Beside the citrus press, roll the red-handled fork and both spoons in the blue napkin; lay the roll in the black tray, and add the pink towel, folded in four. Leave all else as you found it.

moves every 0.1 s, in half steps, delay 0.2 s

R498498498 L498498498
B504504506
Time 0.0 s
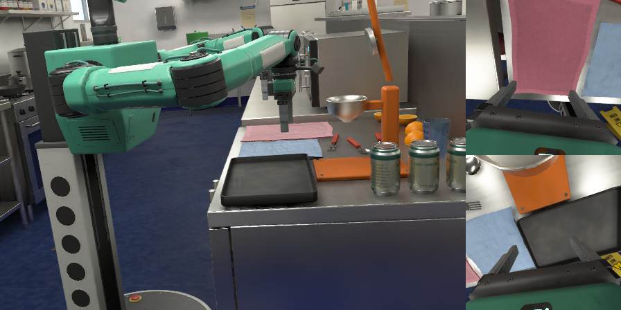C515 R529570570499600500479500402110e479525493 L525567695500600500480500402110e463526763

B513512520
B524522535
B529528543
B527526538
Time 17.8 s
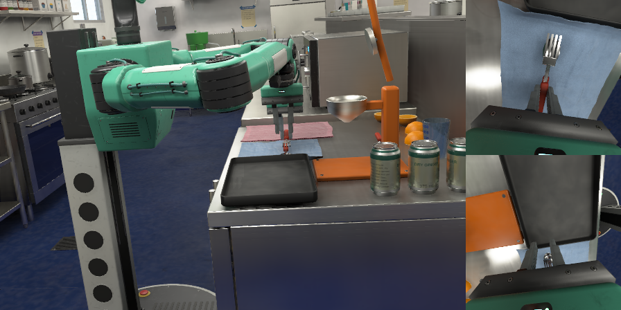C515 R527575576500600500400500508026e491527491 L533593626500600500401500510014e522530717

L496516501
L498504500
hold
hold
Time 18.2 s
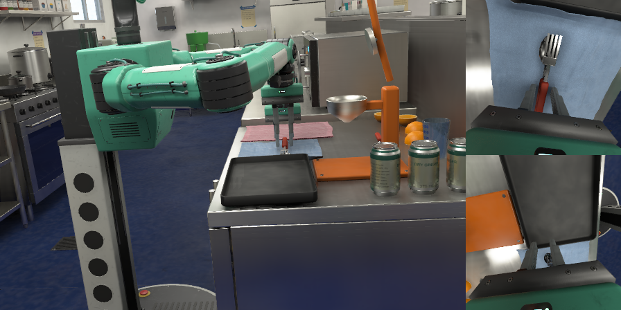C515 R527575576500600500400500508026e491527491 L532597626500600500401500510031e522532718

hold
L498478502
L502456502
L518444504
L540446506e498468500
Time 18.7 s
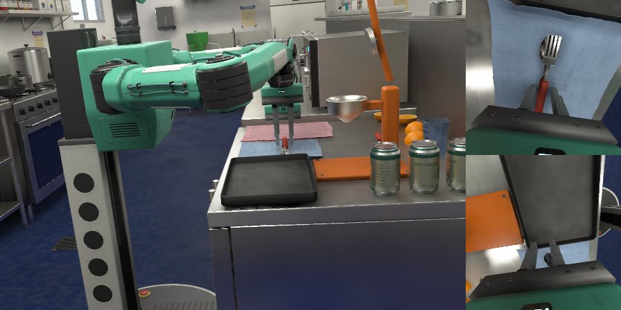C515 R527575576500600500400500508026e491527491 L533593626500600500401500510031e522530718

L578468509498502498500
L614488513499504496500
L633502517
L635504517501504496500e510504471
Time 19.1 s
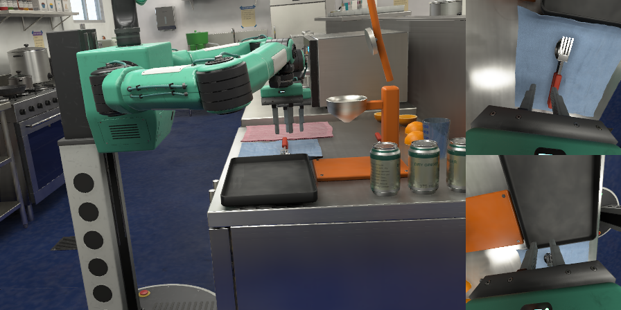C515 R527575576500600500400500508026e491528491 L548586628501600500401501511031e522527717

L633504516e512502462
L635502517499504496500e514506452
L635506517499504496500
L635504517
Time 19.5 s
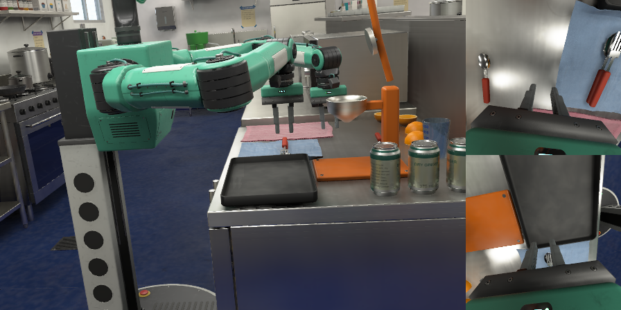C515 R527575576500600500400500508026e491527491 L576586631502600499401502514031e525528710

L628502513501502494500
L616502513501502494500
L590502510
L562502508501502496500
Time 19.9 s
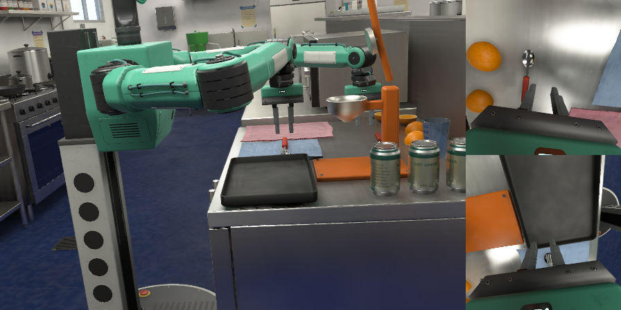C515 R527575576500600500400500508026e491527491 L604587634504600499401504516031e528531693

L529500506
hold
L500498502
L498498502
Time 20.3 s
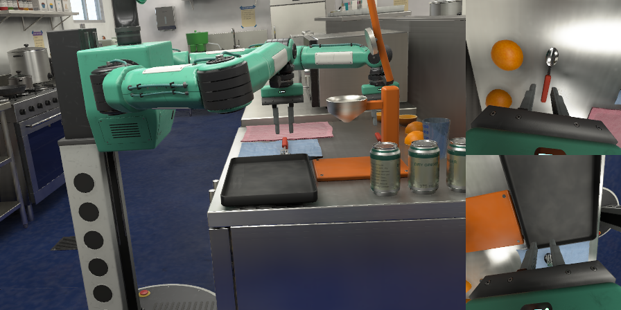C515 R527575576500600500400500508026e491527491 L612588635505600499401505517031e528532682

hold
hold
hold
hold
hold
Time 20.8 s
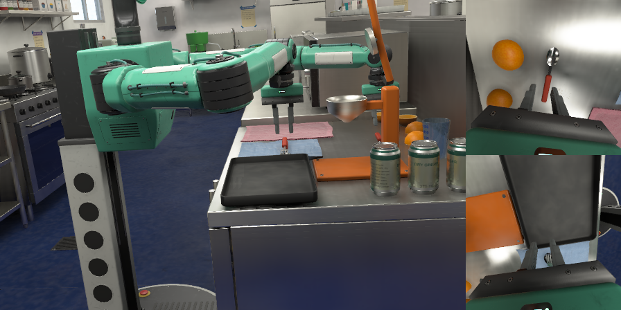C515 R527575576500600500400500508026e491528491 L612588635505600500402505517031e528532682

L495498503
hold
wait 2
L489516502500498502500e502506492
L485534505501498506500
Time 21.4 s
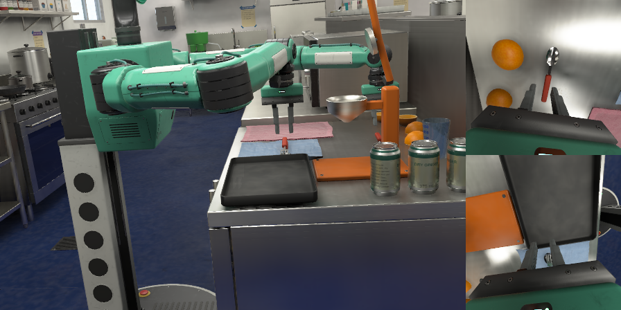C515 R527575576500600500400500508026e491528491 L612588636505600500402505517031e528532683

L487546505
L491548502
L495540503
L495528503
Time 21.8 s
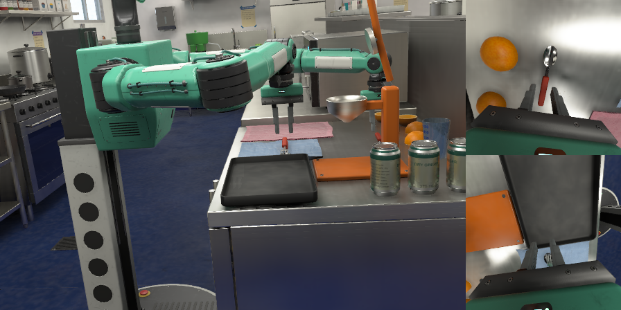C515 R527575576500600500400500508026e491527491 L610595636502600500401502516031e528536683

L496510501
L496502501
hold
L498498502500500500468
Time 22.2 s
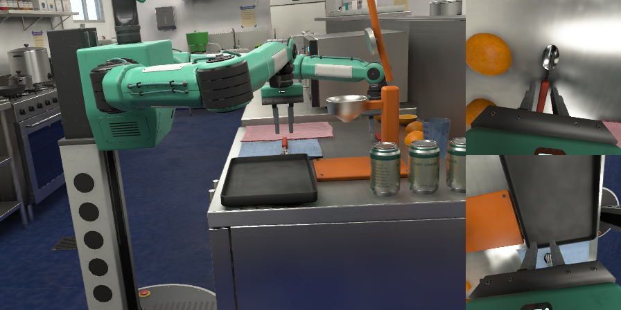C515 R527575576500600500400500508026e491527491 L610600636502600500401502516031e528538683

hold
L496498501
hold
hold
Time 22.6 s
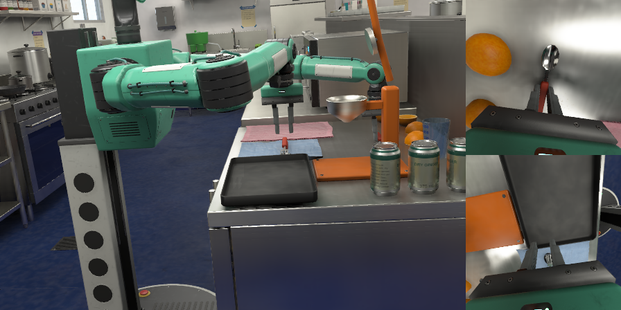C515 R527575576500600500400500508026e491527491 L610601636502600500401502516015e528538682

hold
L498478502
L494454501
L484432501
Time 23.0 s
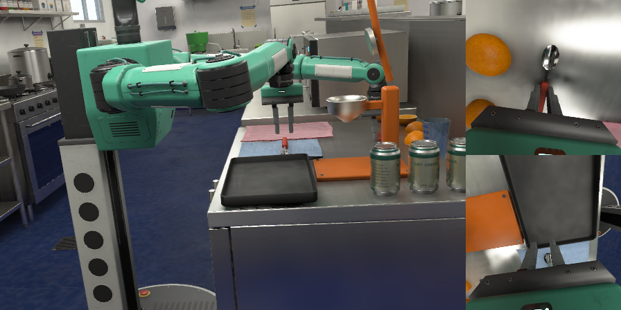C515 R527575576500600500400500508026e491527491 L610599636502600500401502516014e528537683

Re502500502 L465426499e499458535
L430440492500498502500e496460562
L398460488499494504500
L376476485
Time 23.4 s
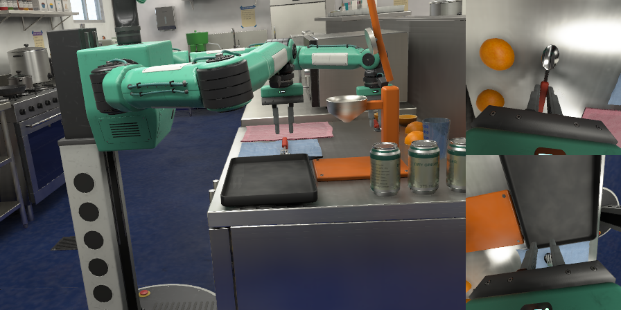C515 R527575576500600500400500508026e491527491 L603586635503600500401502515014e528529692

L369484484500496502500
L363488483500494502500e485488562
L365488481499494504500
L369494482499496504500
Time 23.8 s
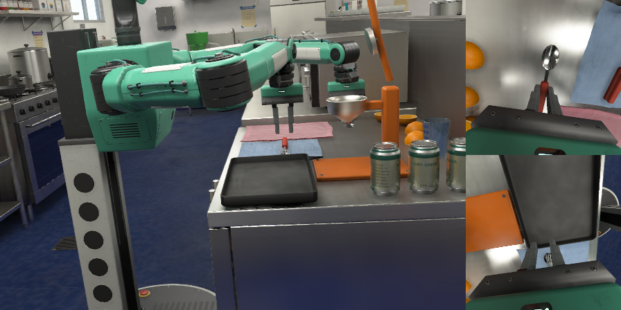C515 R527575576500600500400500508026e491527491 L577582631502600500401502511014e525526709

L377500483499498504500
L383506485e494500519
L391508484
L413508487
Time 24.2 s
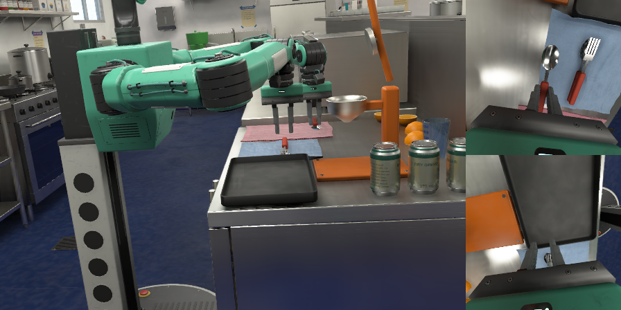C515 R527575576500600500400500508026e491527491 L554582628501600500400501509014e523526715

L438508492
L468504496
hold
L496498499
